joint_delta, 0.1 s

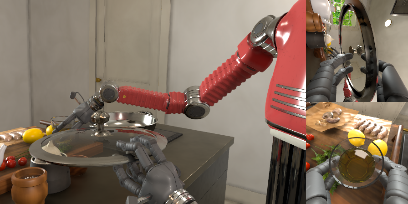R joints 23 39 -3 76 -150 54 -79, 644 -574 77, 70 -20 -68, -28 -96 0, 76, tips 18 -48 147, 18 44 147, -18 44 147, -18 -44 146. L joints 2 -7 -11 90 -69 51 -105, 490 -60 174, 46 -80 39, -19 34 92, 18, tips 18 17 146, 18 -18 146, -18 -17 146, -18 17 146. Torso joints 616. Camera 589 512 379, -25 -95 -17, -97 25 4

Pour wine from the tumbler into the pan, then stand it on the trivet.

R499500501502500501501493t500506500i500498500m500497500r500503500 L501493505493512510486485t500477488i500534483m500533483r500466482
